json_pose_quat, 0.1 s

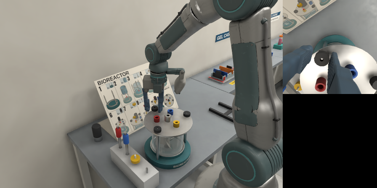R 447 -54 185, 0 0 -100, -76 -65 0, 36. Base. Camera -100 491 698, 67 -56 -49, -66 -75 -4
{"arm": {"position": [0.447, -0.054, 0.185], "rotation": [0.001, -0.909, 0.418, 0.002], "gripper": 0.036}, "base": [0.000, 0.000, 0.000]}

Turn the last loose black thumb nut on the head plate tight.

{"arm": {"position": [0.452, -0.057, 0.185], "rotation": [-0.001, -0.972, 0.235, 0.000]}}
